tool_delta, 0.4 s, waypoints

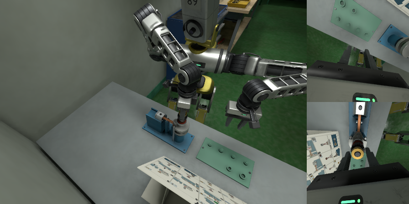R 105 514 389, 0 100 -1, 29 0 96, 45. L 320 553 340, 0 100 0, -94 0 34, 39. Base. Camera 764, -4 75 66, 100 5 0

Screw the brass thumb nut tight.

R500500500500500466501 L500500500 B500500500
